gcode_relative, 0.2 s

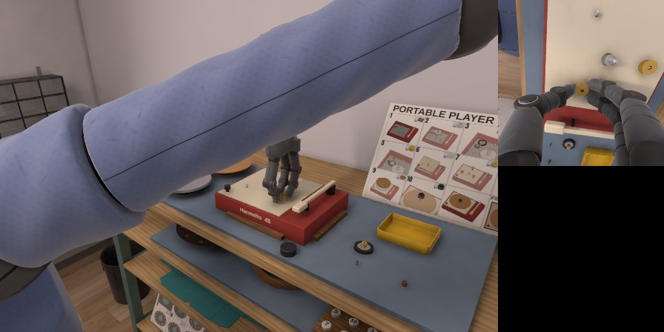R 697 -185 89, -1 0 -100, 99 11 -1, 23, tips 0 -23 177, 15 22 178, -15 22 178. Base. Camera 29 -657 506, 69 61 -39, 65 -76 -3

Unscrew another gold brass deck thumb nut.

G91 G1 X-0.4 Y0.3 Z-0.6 A0.1 B0.1 C0.4 S13.3
M100 (thumb) 0.0 4.7 0.1
M100 (index) 0.0 -4.3 0.0
M100 (middle) 0.0 -4.6 0.0
